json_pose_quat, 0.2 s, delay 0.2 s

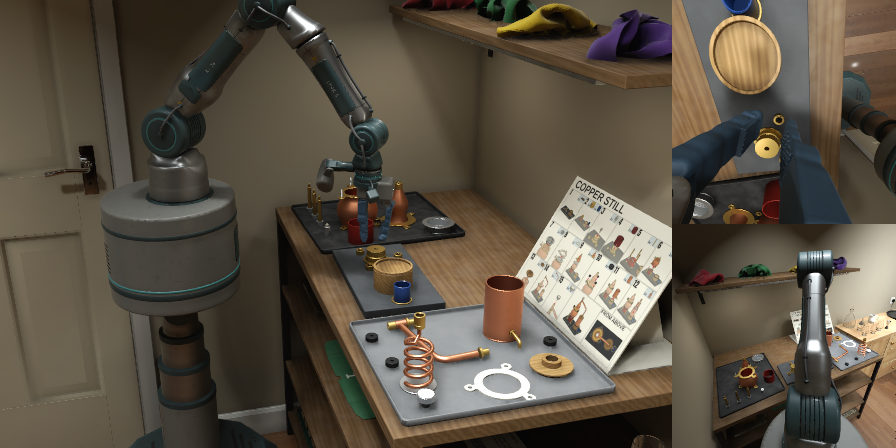R 455 -268 123, 0 6 -100, -90 43 3, 28. Base. Camera -51 -1941 825, 23 90 -36, 97 -25 -2
{"arm": {"position": [0.455, -0.268, 0.123], "rotation": [0.014, -0.534, 0.845, 0.024], "gripper": 0.028}, "base": [0.000, 0.000, 0.000]}

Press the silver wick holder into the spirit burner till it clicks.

{"arm": {"position": [0.448, -0.162, 0.124], "rotation": [0.017, -0.392, 0.918, 0.062]}}
